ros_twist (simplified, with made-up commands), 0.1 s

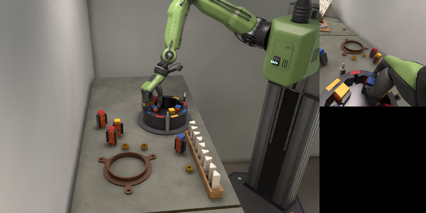R 526 -311 86, 4 21 -98, 99 -13 1, 17, tips 15 25 124, 15 69 126, 7 44 74, -10 40 66. Base. Camera 1224 531 725, -57 -65 -50, -76 65 2

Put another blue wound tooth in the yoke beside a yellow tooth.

twist: {linear: {x: 0.004, y: 0.005, z: 0.020}, angular: {x: 0.00, y: 0.00, z: 0.00}}
gripper: {position: 0.017}
thumb: {thumb_x: 0.000, thumb_y: 0.000, thumb_z: 0.000}
index: {index_x: 0.000, index_y: 0.000, index_z: 0.000}
middle: {middle_x: 0.000, middle_y: 0.000, middle_z: 0.000}
ring: {ring_x: 0.000, ring_y: 0.000, ring_z: 0.000}
cmd_vel: {linear: {x: 0.000, y: 0.000}, angular: {z: 0.00}}
